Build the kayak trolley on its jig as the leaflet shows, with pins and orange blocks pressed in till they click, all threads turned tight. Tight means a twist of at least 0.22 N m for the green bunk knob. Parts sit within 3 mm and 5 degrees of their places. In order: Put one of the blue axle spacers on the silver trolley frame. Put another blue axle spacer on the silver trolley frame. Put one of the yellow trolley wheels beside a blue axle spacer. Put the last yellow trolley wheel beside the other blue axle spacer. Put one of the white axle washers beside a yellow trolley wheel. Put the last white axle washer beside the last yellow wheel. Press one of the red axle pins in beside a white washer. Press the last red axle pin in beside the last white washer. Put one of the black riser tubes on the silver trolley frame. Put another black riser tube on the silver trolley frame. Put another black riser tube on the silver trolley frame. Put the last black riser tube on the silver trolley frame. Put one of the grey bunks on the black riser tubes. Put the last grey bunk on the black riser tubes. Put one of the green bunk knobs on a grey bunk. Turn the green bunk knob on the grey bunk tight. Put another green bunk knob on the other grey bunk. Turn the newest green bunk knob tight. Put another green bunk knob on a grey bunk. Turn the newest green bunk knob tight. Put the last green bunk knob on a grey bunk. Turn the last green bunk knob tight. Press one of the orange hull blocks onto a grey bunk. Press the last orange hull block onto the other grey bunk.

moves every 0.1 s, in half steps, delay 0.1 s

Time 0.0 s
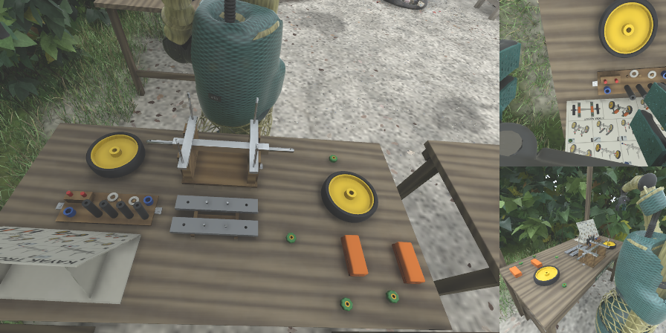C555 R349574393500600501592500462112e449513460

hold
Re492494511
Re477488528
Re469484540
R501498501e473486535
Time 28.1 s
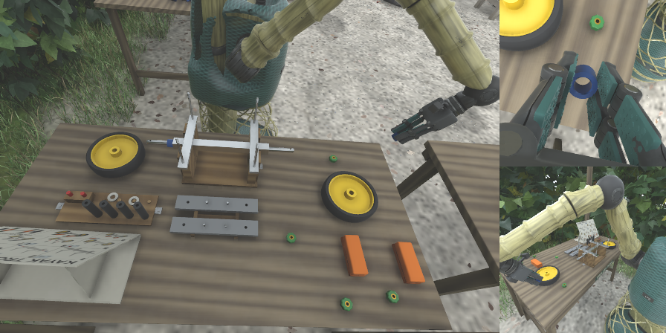C555 R643638392443582500500500600023e587536451

R394532487499500544500
R385536487500500548500
R380536487500502551500
R378536486499502552500
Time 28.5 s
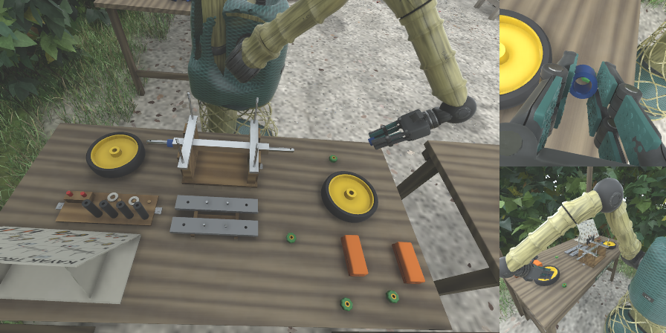C555 R617647389417556501501500600023e593541451

R381536486500500551500
R381534486499500549500
R388532487499500547500
R395528489499500541500
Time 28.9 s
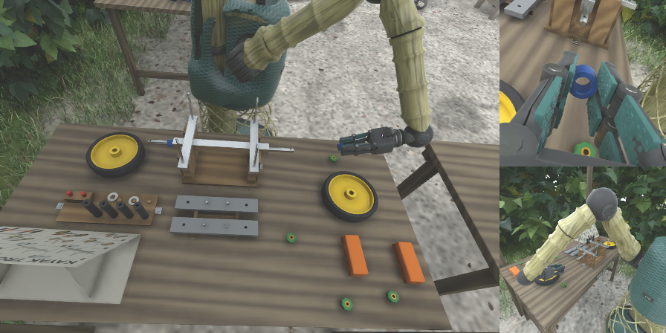C555 R594653387404527502502500600023e601550449

R408524490500500534500
R421518494501500527500
R435512497501498518500
R446508497500498511500
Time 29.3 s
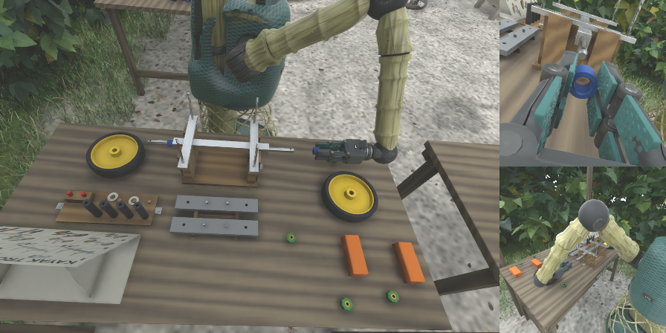C555 R573658385400502502502499600023e606557447

R458504500499500504500
R469502500
R482500501
R489498500
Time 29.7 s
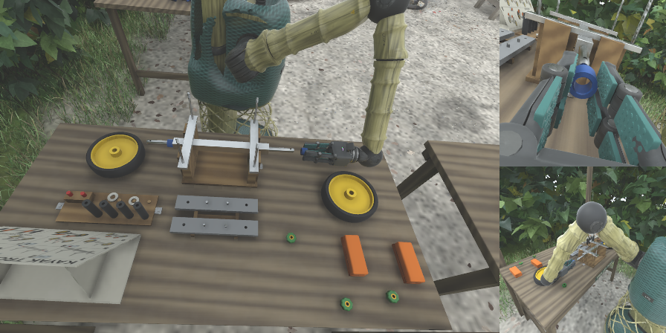C555 R566659385400500502502500600023e606557446

R494498500
hold
hold
hold
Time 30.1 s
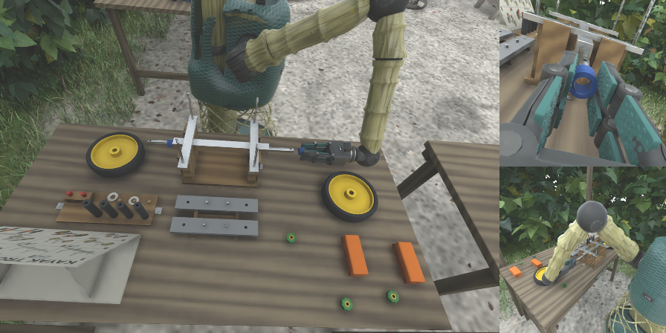C555 R565659385400500502502500600023e605557446

hold
hold
R503500500
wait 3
R496500501
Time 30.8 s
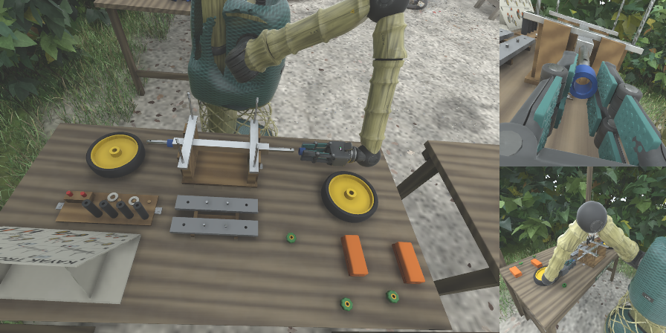C555 R566659385400500502502500600023e605557446

R493500501
R486498500
R480498503
R477498503
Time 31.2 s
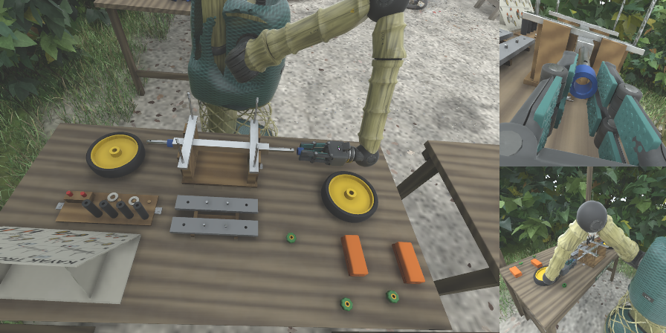C555 R563659385400500502502500600023e605556445

R476498501
R472498500e492494492
R466500500e490492490
R460500500e492492492
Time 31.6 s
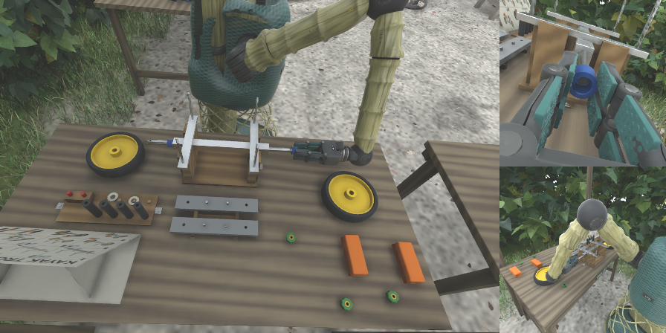C555 R555659385400500502502500600023e603555444

R458498500e492494492
R456498501e492494492
R456500501e490494490
R456500501e490494490
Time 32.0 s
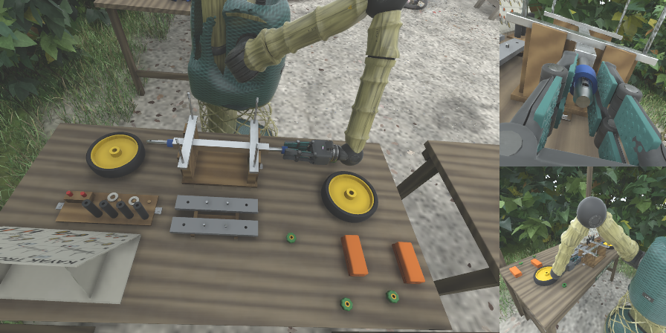C555 R547659385400500502502500600023e601553442

R456498501e490494490
R463498500499500501500e492496492
R472498500
R482500501
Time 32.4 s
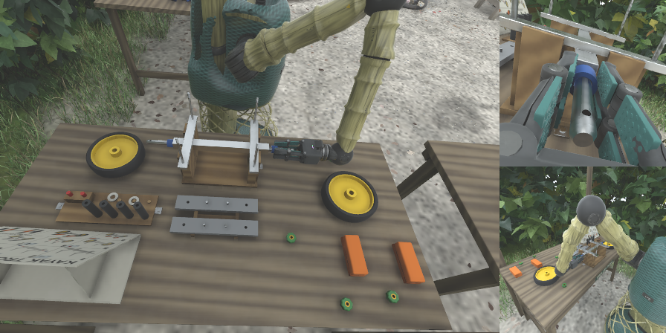C555 R539659386400499502502500600023e599552440

R490498501
R494498500
R497500500
hold
hold
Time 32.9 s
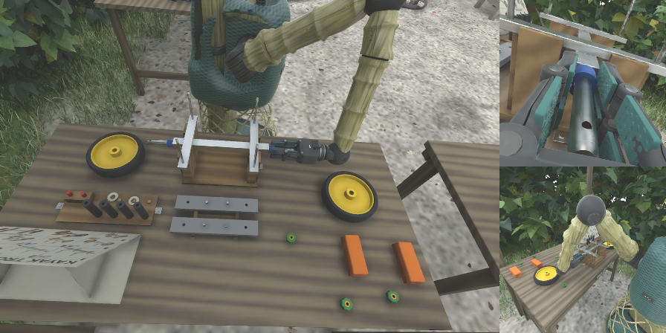C555 R537659386400499502502500600023e599552440

R499500501500500500515
hold
hold
hold
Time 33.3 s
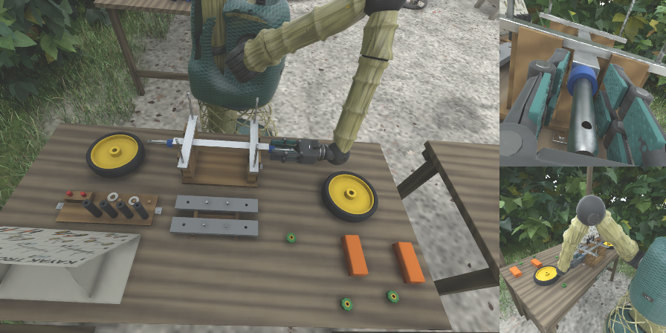C555 R537659386400499502502500600038e599552440

R500498500
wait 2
R501500501
hold
R501496501
R501490501
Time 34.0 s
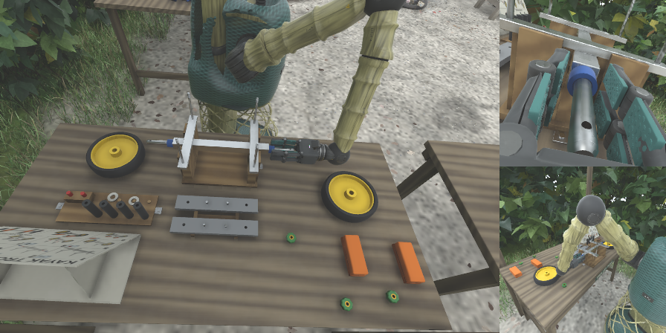C555 R537659386400499502502500600038e599552440

R504480501
R508468500
R517460497499500496500
R527456493494502489500
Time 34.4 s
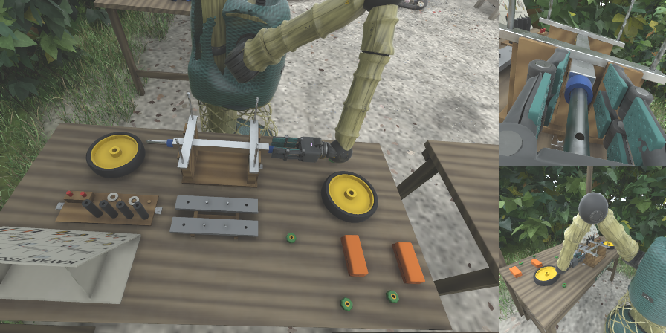C555 R539653386400500502502500600038e596547444

R538458487489504480514
R552462479484508470500
R568468472477510458500e441442514
R581472462470512448500e432440511
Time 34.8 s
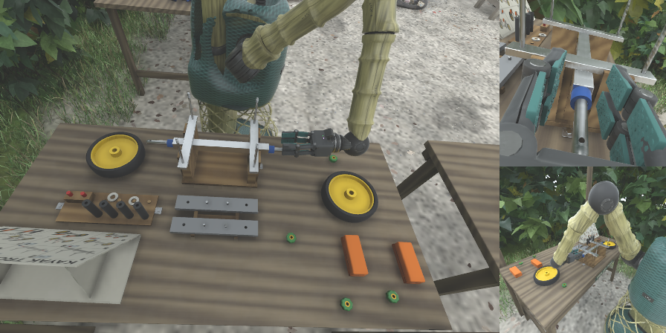C555 R551644381403523505508512599052e586536449

R588478457469514441500
R593486457469516438500
R595494456470520436500
R593502455474524438500
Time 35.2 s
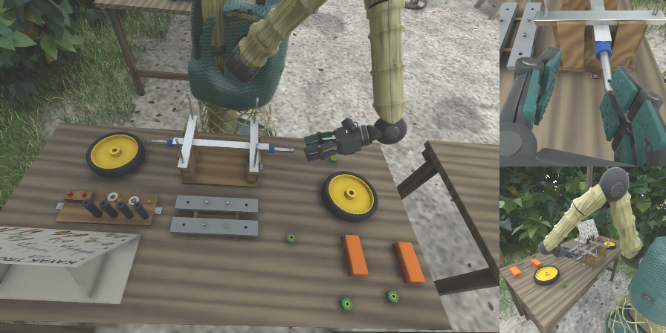C555 R568641372420560506526526593052e572526450

R593514455477526438500
R596526455479530436500
R593532457482532436500
R588536460484530439500
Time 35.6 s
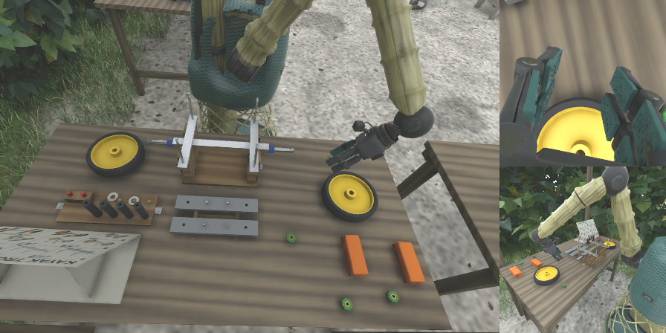C555 R591645361461592505560521578052e562522442

R576538466487526448500
R564540470490522456500
R547540479493516467500
R531542486494512477500
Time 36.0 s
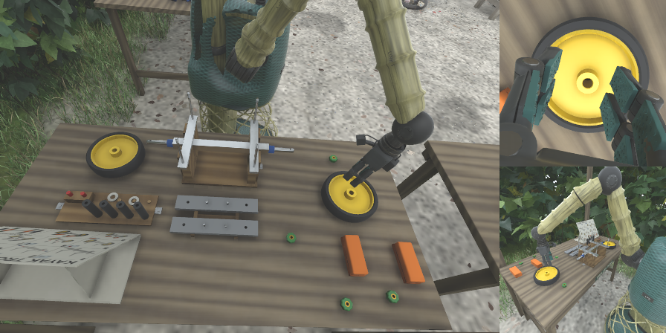C555 R604652354490600502575506566052e555523433

R518542493496508484500
R508540500
R501530501
R500520500
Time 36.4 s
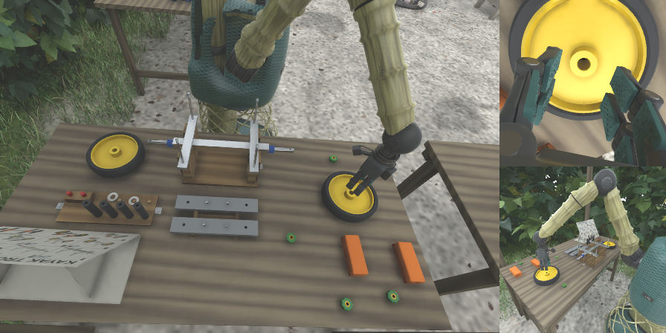C555 R607661353499600500578501563052e555525428

R499510501
R499504501
hold
hold
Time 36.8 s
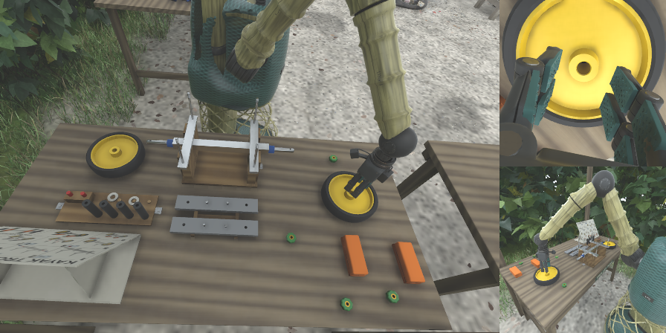C555 R607663353499600500578501563052e555525427

R499504501
R499512501
R501522501
R501530501
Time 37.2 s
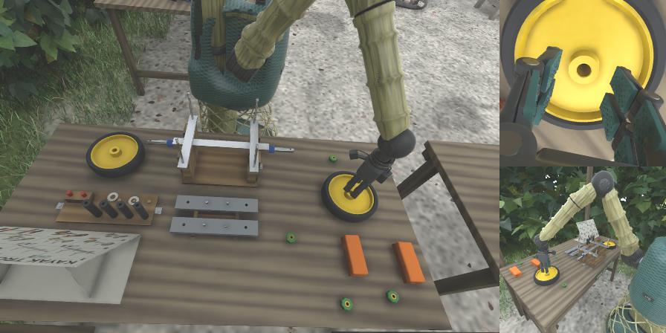C555 R607666353499600500578501563052e556526426

R501534501
R501534501
R500530500
R500524500
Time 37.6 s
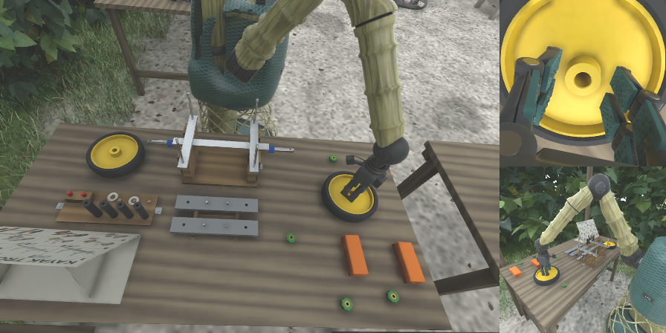C555 R607673353499600500578501563052e559529423

R499516501
R500508503
R501504501
R500500500
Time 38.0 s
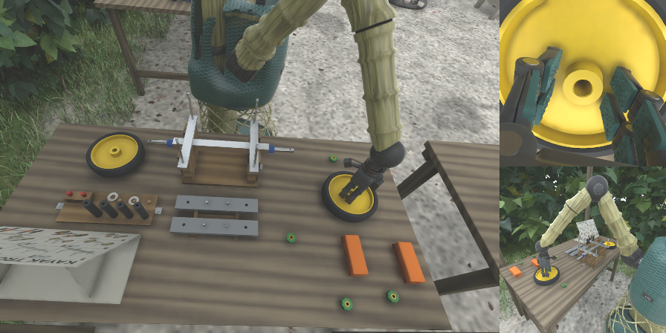C555 R607675353499600500578501563052e560531422

hold
R500498500501500499469
hold
hold
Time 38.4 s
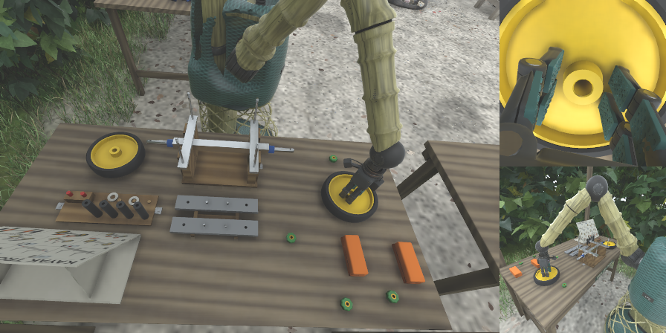C555 R607675353500600500578500563034e559531421

hold
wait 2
R499492501
R499482501
R501464501
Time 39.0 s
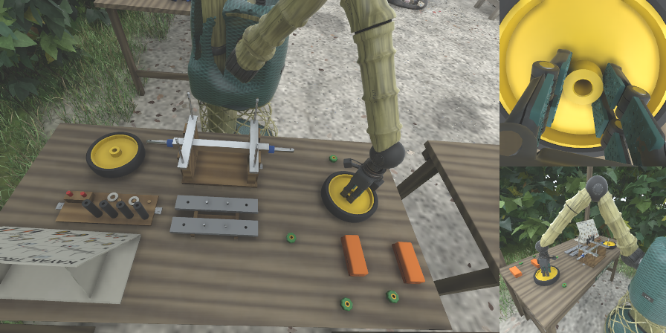C555 R607675353500600500578500563034e558530422

R500450503500498503500
R496442507503496508500
R490446513504492516500
R482456521507486527500
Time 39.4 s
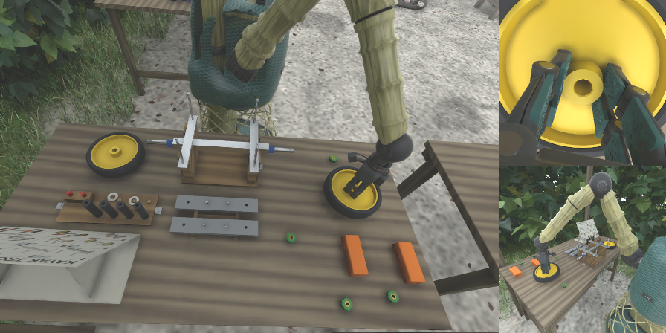C555 R606664354494600502576503565034e558526428

R475464528511480537500
R466474537516474549500
R460480542518470558500
R459482547518468564500
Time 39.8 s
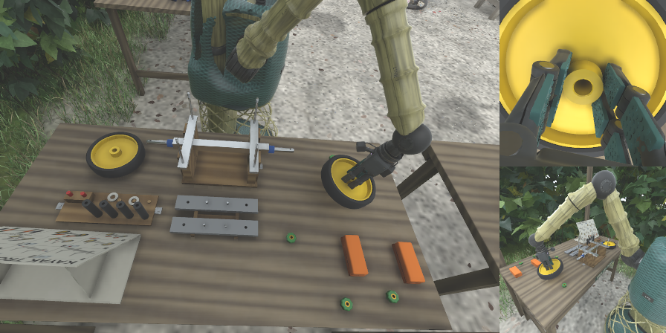C555 R600658360465593508561516577034e570530435

R458482545520468565500
R458484545521470564500
R459486544521472561500
R463488542521476558500
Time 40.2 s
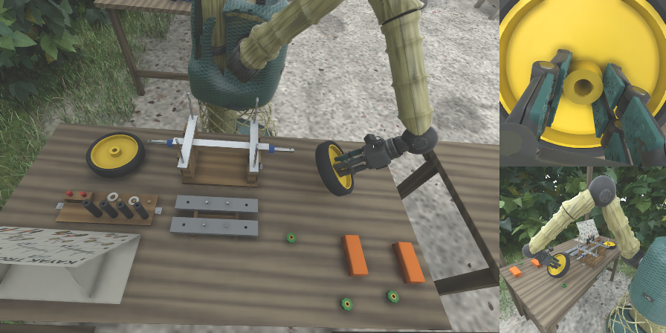C555 R590654371422562507528525593034e587538443

R466492540521480555500
R468496535523484551500
R470500533521488547500
R473502530521492541500
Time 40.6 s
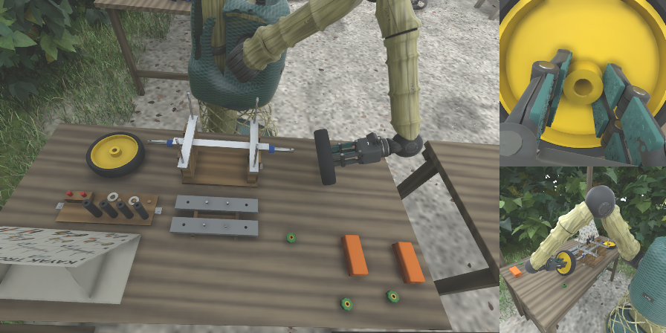C555 R583653379404528503508515599034e598548447

R473504527520494537500
R470506521517496531500
R470508516513498524500
R470510513509498517500
